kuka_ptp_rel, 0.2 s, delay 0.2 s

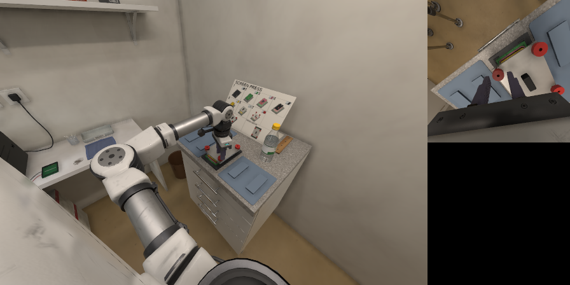R joints -79 99 86 102 81 92 -161, 686 233 86, 0 0 -100, 67 74 0, 36. Torso joints 624. Base. Camera 245 39 556, 68 36 -64, 46 -89 0

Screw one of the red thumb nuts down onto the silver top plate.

PTP_REL {A1 -0.17, A2 -0.59, A3 1.07, A4 0.58, A5 0.80, A6 -1.03, A7 -3.72}
GRIP(33.5)
